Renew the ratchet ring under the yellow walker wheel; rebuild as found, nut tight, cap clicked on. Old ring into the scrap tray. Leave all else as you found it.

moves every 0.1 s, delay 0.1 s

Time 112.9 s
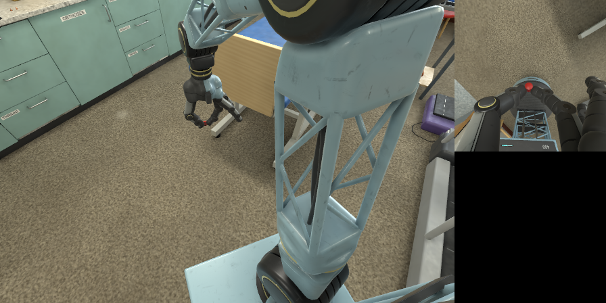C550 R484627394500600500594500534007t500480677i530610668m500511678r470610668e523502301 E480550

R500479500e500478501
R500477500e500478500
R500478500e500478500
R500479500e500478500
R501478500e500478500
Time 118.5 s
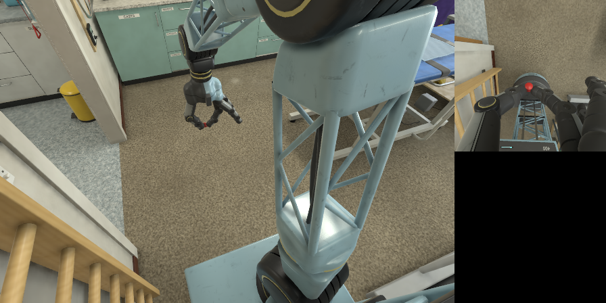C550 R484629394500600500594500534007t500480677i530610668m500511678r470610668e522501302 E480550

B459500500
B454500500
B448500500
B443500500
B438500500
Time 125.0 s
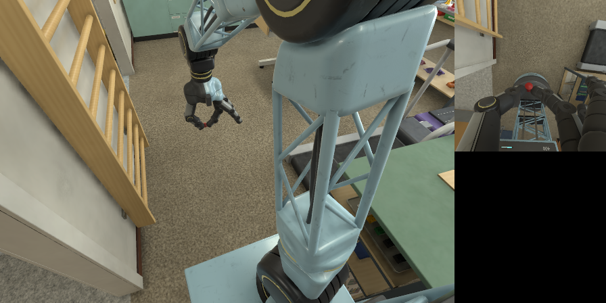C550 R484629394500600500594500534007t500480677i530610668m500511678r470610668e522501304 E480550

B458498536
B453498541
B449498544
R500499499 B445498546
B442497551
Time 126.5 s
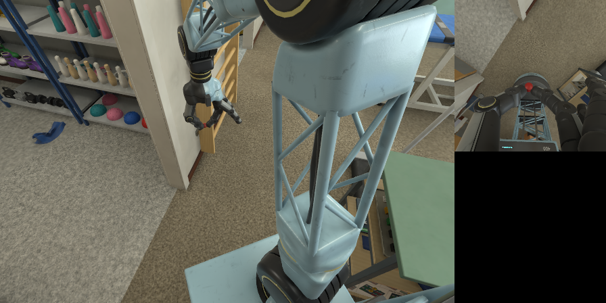C550 R483629394500600500594500534007t500480677i530610668m500511678r470610668e522501307 E480550

B419494570
R500500500 B419494569
B420494568
B421494568
B421495566
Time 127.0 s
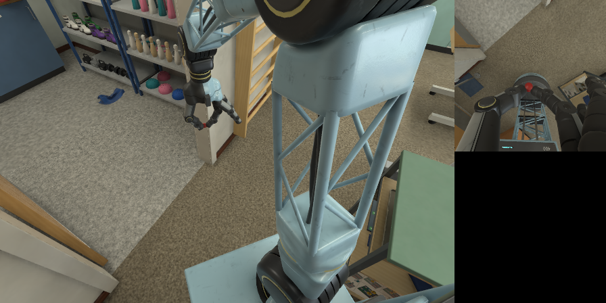C550 R483629394500600500594500534007t500480677i530610668m500511678r470610668e522501307 E480550

B422495565
B424495565
B427495564
B429495560
B431496557
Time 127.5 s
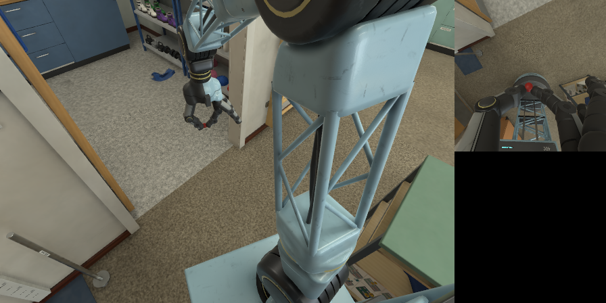C550 R483629394500600500594499534007t500480677i530610668m500511678r470610668e522501306 E480550

B433496554
B437497552
B440497549
R501500501 B444497546
B447498543
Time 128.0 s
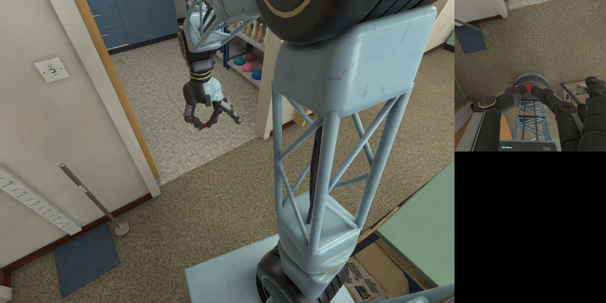C550 R483629394500600500594500534007t500480677i530610668m500511678r470610668e522501305 E480550

B452498539
B456498535
B461499532
B465499526
B470499523
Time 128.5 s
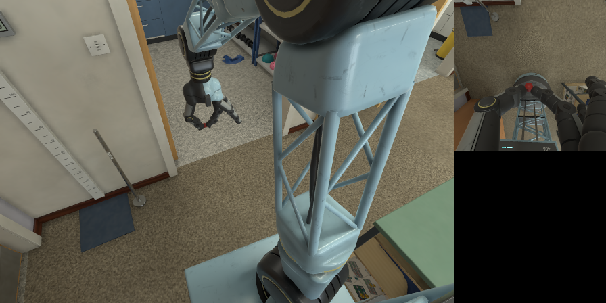C550 R483629394500600500594499534007t500480677i530610668m500511678r470610668e522501304 E480550

B474499520
R501500500 B479500515
R502500501 B485500511
B490500508
hold
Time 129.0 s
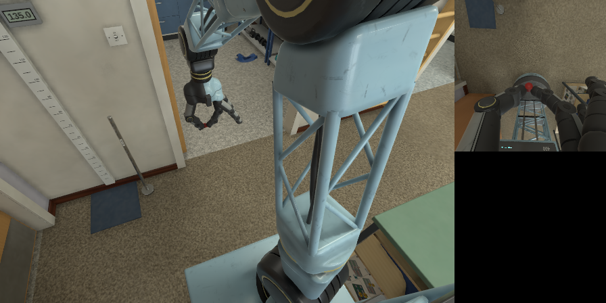C550 R483629394500600500594500534007t500480677i530610668m500511678r470610668e522501303 E480550

hold
hold
hold
hold
hold
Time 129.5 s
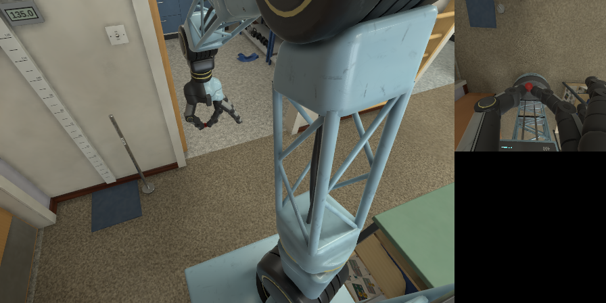C550 R484629394500600500594500534007t500480677i530610668m500511678r470610668e522501302 E480550

hold
hold
B499500500
B494500500
B486500499
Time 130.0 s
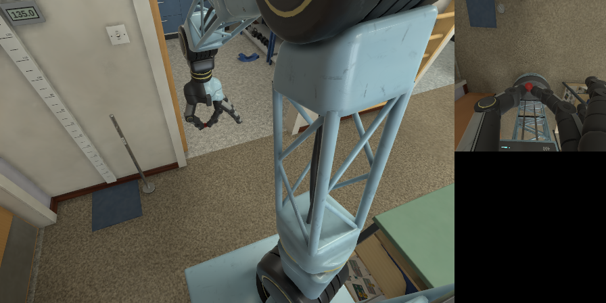C550 R484629394500600500594500534007t500480677i530610668m500511678r470610668e522501302 E480550

B476500499
B467500497
B458500496
B451501496
B444501497
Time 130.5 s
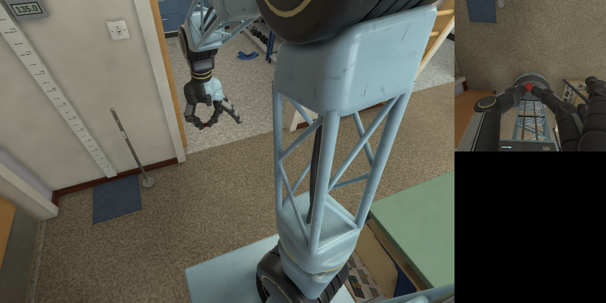C550 R484629394500600500594500534007t500480677i530610668m500511678r470610668e521501304 E480550

B438500499
B432500501
B428500500
B426501499
B425501499
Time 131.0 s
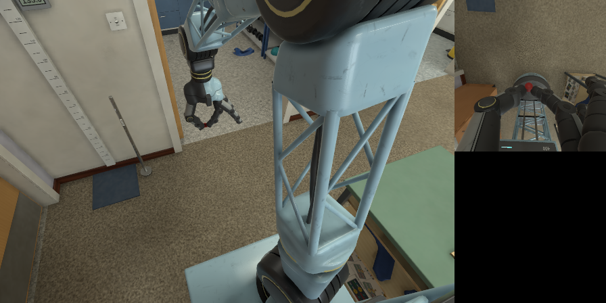C550 R484629394500600500594500534007t500480677i530610668m500511678r470610668e521501306 E480550

B425500500
B426500502
B429500501
B432500500
B437500500
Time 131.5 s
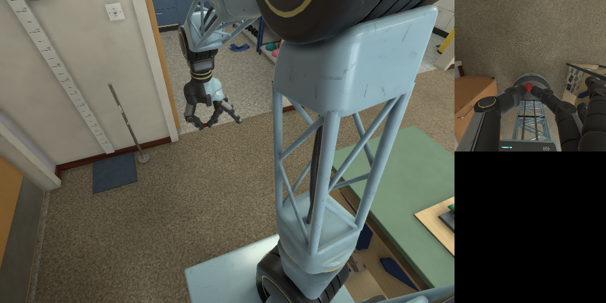C550 R484629394500600500594500534007t500480677i530610668m500511678r470610668e521501306 E480550

B443500500
B450500500
B458500500
B466500500
B475500500
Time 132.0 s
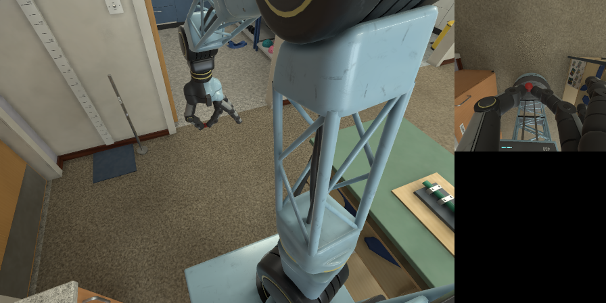C550 R483629394500600500594500534007t500480677i530610668m500511678r470610668e521501304 E480550

B484500500
hold
B499500497
B501500492
B500500485
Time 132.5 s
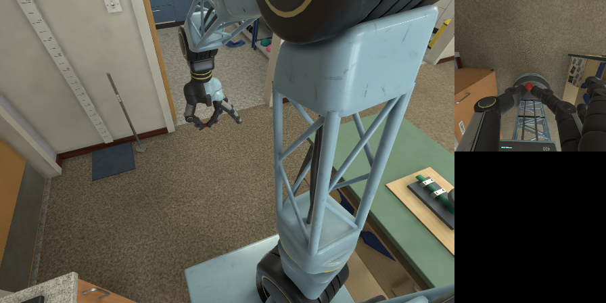C550 R484629394500600500594500534007t500480677i530610668m500511678r470610668e522501302 E480550

B500500478
B500500471
R501500501 B500500465
B500500459
B500500453
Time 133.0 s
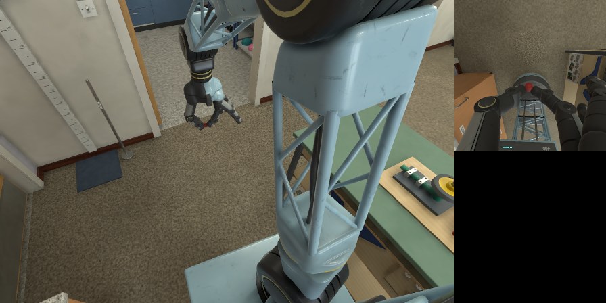C550 R484629394500600500594500534007t500480677i530610668m500511678r470610668e522501302 E480550

R501500500 B500500447
B500500442
B500500438
B500500433
B500500429
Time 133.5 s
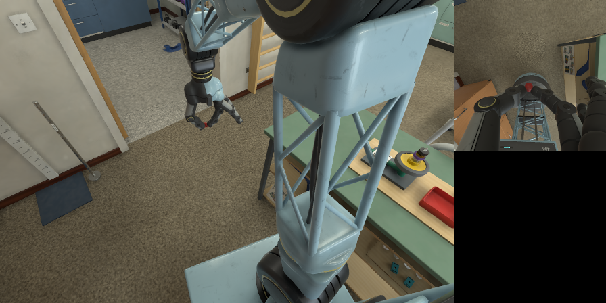C550 R484629394500600500594500534007t500480677i530610668m500511678r470610668e521501302 E480550

B500500425
B500500422
B500500419
R501500500 B500500417
B500500416
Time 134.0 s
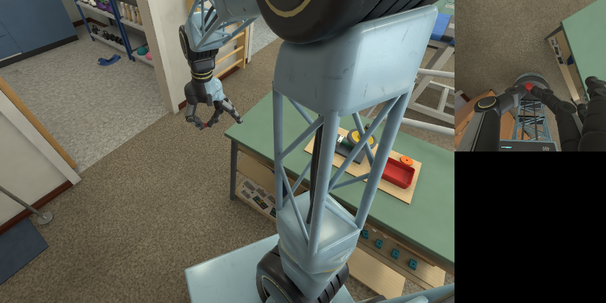C550 R484629394500600500594500534007t500480677i530610668m500511678r470610668e521501302 E480550

B500500414
B500500414
B500500413
B500500414
B500500414
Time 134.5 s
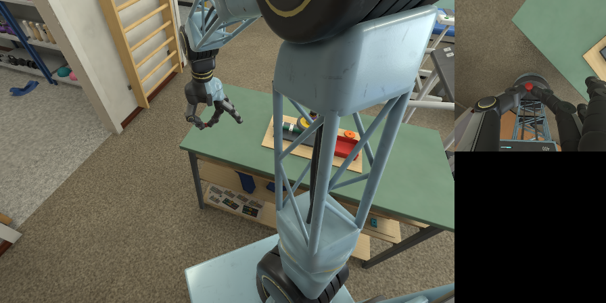C550 R484629394500600500594500534007t500480677i530610668m500511678r470610668e521501302 E480550

B499500416
B499500418
B500500420
B500500423
B500500426
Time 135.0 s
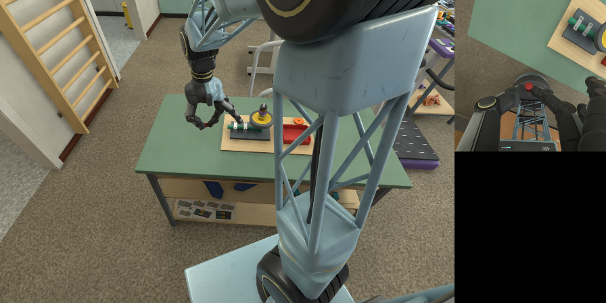C550 R484629394500600500594500534007t500480677i530610668m500511678r470610668e521501302 E480550

B500500430
B500500434
B500500439
B500500444
R499499500 B500500450
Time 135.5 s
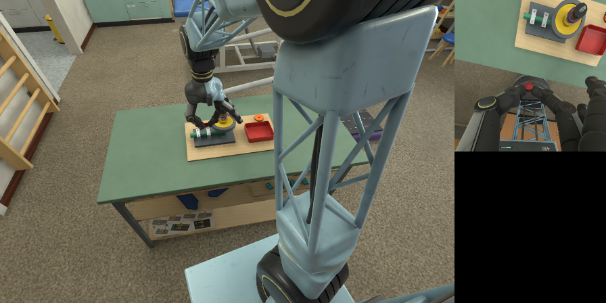C550 R484629394500600500594500534007t500480677i530610668m500511678r470610668e521501302 E480550

B500500455
B500500461
B500500466
B500500473
R499500499 B500500479
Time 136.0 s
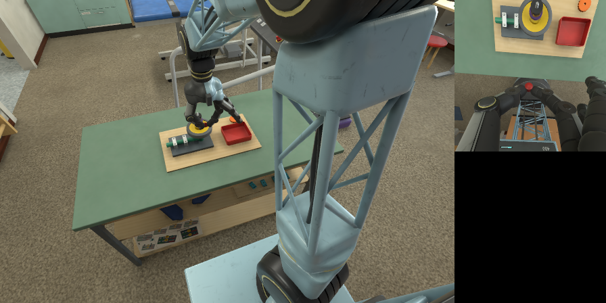C550 R484629394500600500594500534007t500480677i530610668m500511678r470610668e522501302 E480550

B500500486
hold
B505500498
B517500500
B534500500
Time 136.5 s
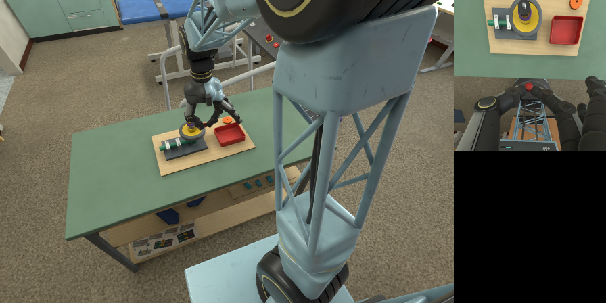C550 R483629394500600500594500534007t500480677i530610668m500511678r470610668e522501302 E480550

B548500501
B554500501
B551500501
B542500500
B527500500
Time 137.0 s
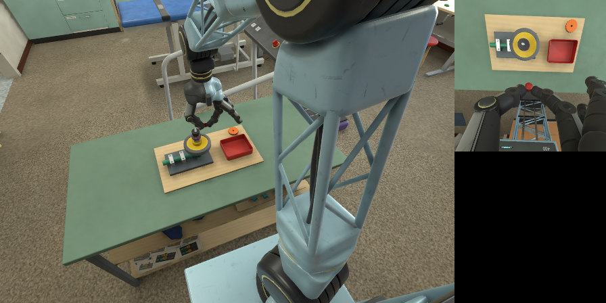C550 R484629394500600500594500534007t500480677i530610668m500511678r470610668e523501300 E480550

hold
hold
hold
hold
R494509496501502501500
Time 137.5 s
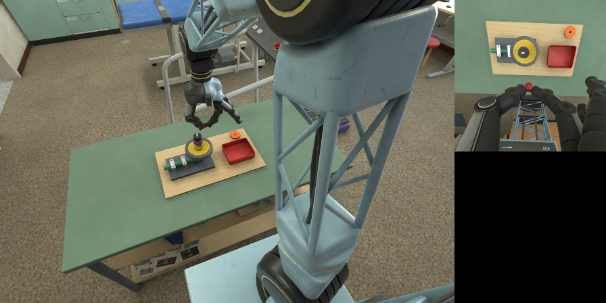C550 R484629394500600500594500534007t500480677i530610668m500511678r470610668e522501302 E480550

R487517489504504501500
R480526484507508502500
R476530482510511503500
R475533479512513503500m500493497r500499500
R475533479513513502500t500505498i500498501m500492496r500498501
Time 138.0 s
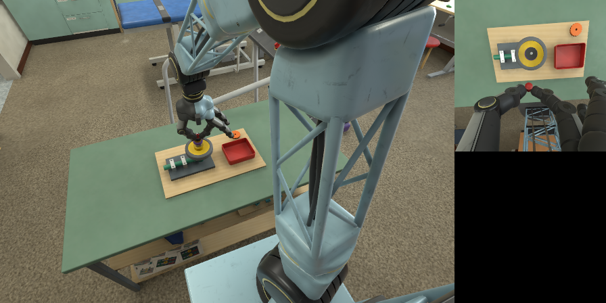C550 R475640388498599511597500522007t500480677i530610668m500511678r470610668e521501300 E480550

R476531481512512501500t500506498i500496503m500491496r500496503
R478527483510511501500i500494504m500490496r500494504
R481524485509510501500t500507498i500492504r500492505
R483522486508508500500i500493504r500493504
R485520488508508500500t500505498i500494503m500493497
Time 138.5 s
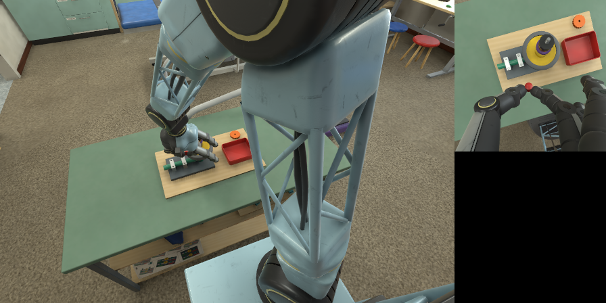C550 R465655380501596529600498503006t500481677i530602673m500510678r470602673e513502298 E480550

R485519489507507500500i500499501r500499500
R489516490506506500500t500504499i500505497m500494498r500504497
R493512494504504499500i500508496r500507496e475507490
R496507497503503499500i500508496r500508496e477506486
R497506498502503500500i500505497r500506497e477506485
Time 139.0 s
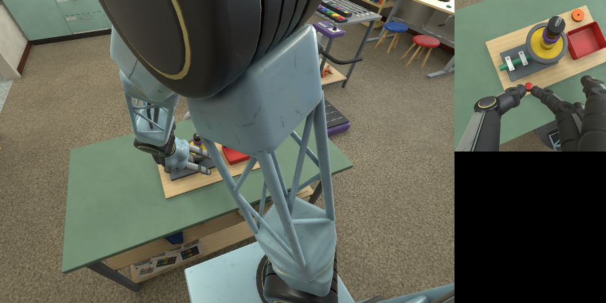C550 R459662375505592538600498492007t500480677i530605671m500511678r470605671e499506295 E480550

R496506497502503500500e478506485
R497507498502502500500t500504498i500502498e479507486
R497506498502502499500e480508486
R497506497502502499500e480508486
R496506497502502500500e480508485
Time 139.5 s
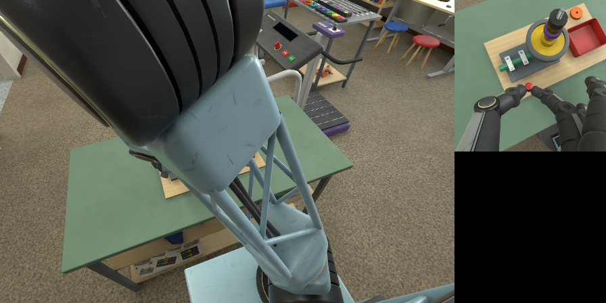C550 R457666374507591541599497488007t500480677i530609668m500511678r470609669e488509288 E480550

R496507497502502500500r500501499
R497507497503502500500
R497507497503502500500e480510485
R496511496503504499500e471517479
R494518496505506498500e457527471
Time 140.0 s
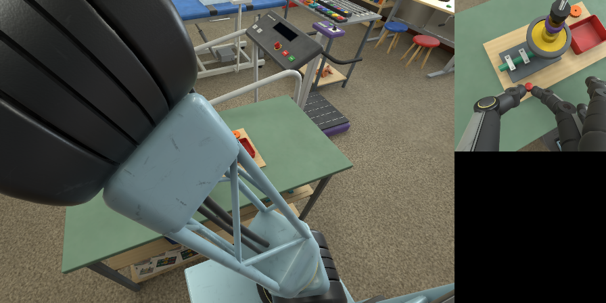C550 R456669373509589544599498484007t500480676i530610668m500511678r470610668e478514281 E480550

R492523495506507498500e449536465
R492524494507507498500e449540463
R494526495507507499500m500493497e452544465
R495530497507507498500t500505499i500499501m500492497r500499501e453548468
R496532497506506498500t500505498i500497502m500491496r500497502e458549473
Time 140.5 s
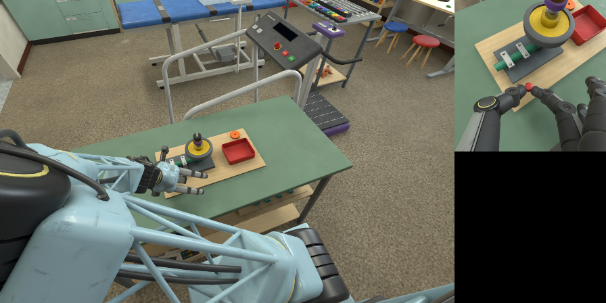C550 R453681371518584552596497472007t500480676i530610668m500511678r470610668e455531265 E480550

R498528498504504499500t500506498i500494504r500494503e469539483
R500521499t500507498i500492504m500490496r500494503e480525493
R501512500i500492505r500493504e490513499
R501506500t500505499i500495503m500492497e495506500
Rt500504499i500501499m500494498r500501500e499503499
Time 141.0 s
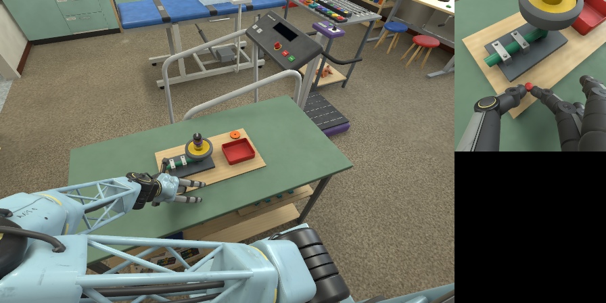C550 R452692370522581555594497467006t500481677i530601673m500510678r470602673e441548257 E480550

Ri500506497r500505497
Ri500508496r500507496
R500500500i500506496
Ri500503498r500504498e498503497
hold
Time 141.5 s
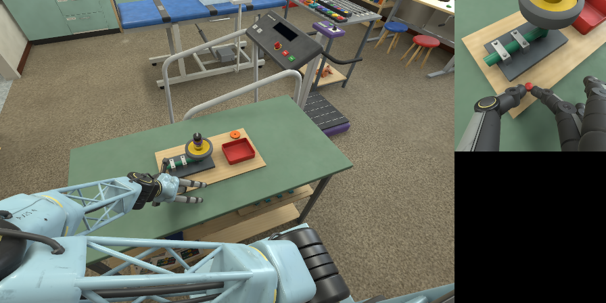C550 R452692370521581555594497467007t500480677i530608670m500511678r470608670e440549257 E480550

hold
hold
R501503501
R501507502i500501499r500501499e494507501
R501509502e493509501
R501508501e494508500
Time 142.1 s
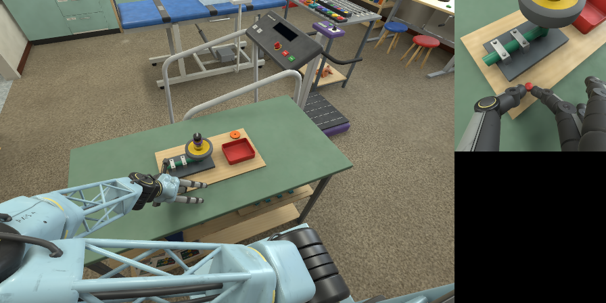C550 R452694371521581555594497467007t500480677i530609669m500511678r470610669e439551256 E480550

R501505500
R500503500
R500504500
Ri500498501m500492496r500498501e497505498
Rt500504499i500496502m500491496r500496502
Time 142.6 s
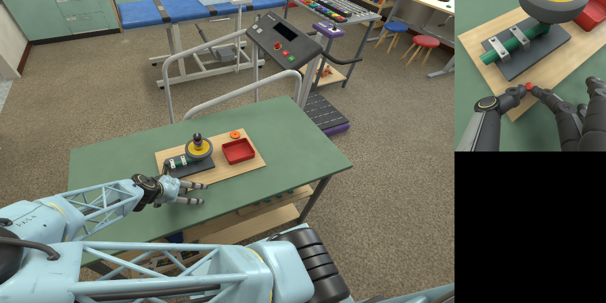C550 R452696371521581555594498467007t500481676i530610668m500511678r470610668e437553257 E480550

Rt500505498i500494504m500490495r500494503
Ri500494504m500489495r500493504
Rt500506498i500493504r500493504
Ri500492504r500493504
Ri500493503r500494503
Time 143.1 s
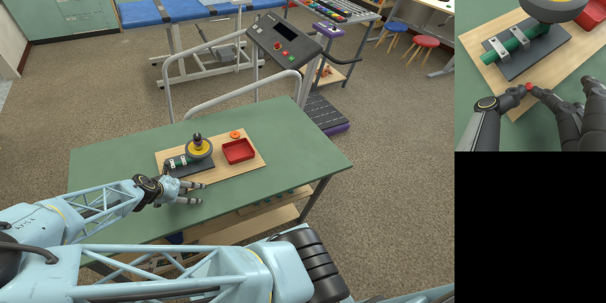C550 R452696371521581555594499467006t500481676i530603672m500510678r470602672e437554256 E480550

hold
Rt500503499i500500501m500495498r500499500
Rt500501500i500503499m500499500r500502499
R501502499t500499500m500501500
hold
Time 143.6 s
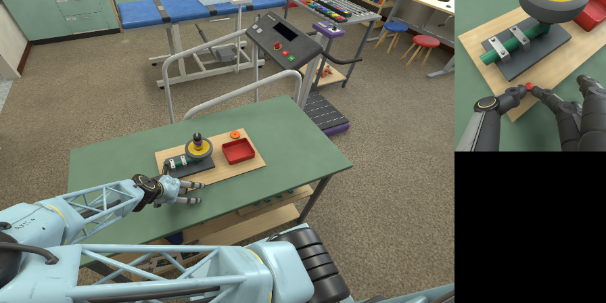C550 R452696371521581555594498467007t500481676i530598675m500512678r470598674e437554256 E480550

Rt500498500i500501499m500500499
Rt500498500m500500499
Rt500494500i500502499m500505499r500502499
R500501500t500489500i500513492m500512500r500513493
R500500500t500486500i500516490m500512500r500516490
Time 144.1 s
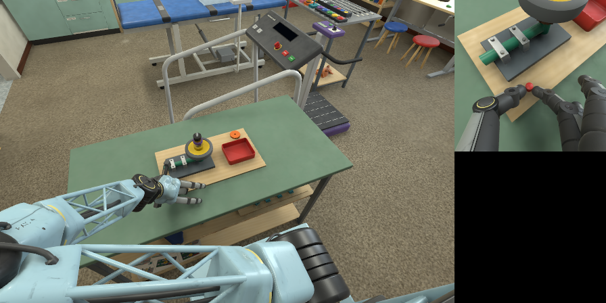C550 R452696371521581555594498467011t500480675i530600674m500514678r470600674e437554256 E480550

R500499500t500487501i500516490m500508501r500516489
R501495500t500490500i500511492m500503500r500513490
R501491500t500497500i500509493r500509493
R500486500t500504500
R500484500t500507500r500503498
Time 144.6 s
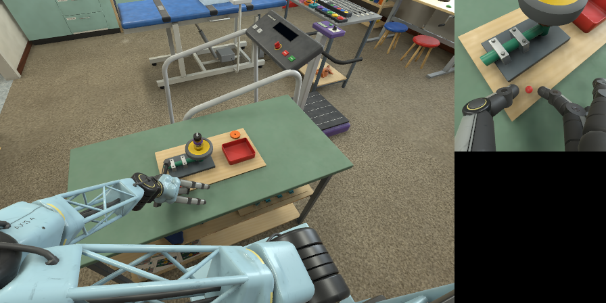C550 R453694371521581555594497467037t500465676i530620660m500525678r470622659e438552255 E480550

R500485500
R500489500t500504500i500501499
R500494500
R500497500r500501499
hold
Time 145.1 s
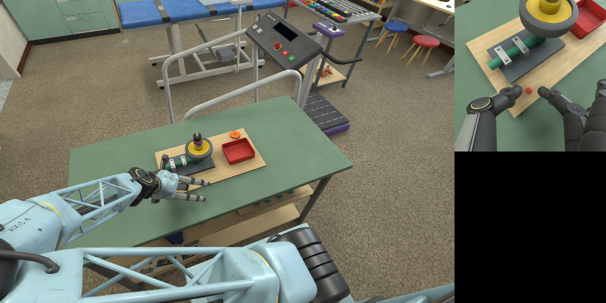C550 R452688371521581555594498467030t500472676i530624657m500525678r470623658e441549253 E480550

Rr500502498
hold
hold
R500490500t500496500m500504500
R500479501499501500500t500492500m500508500
R502465504495507502500t500492500m500508500
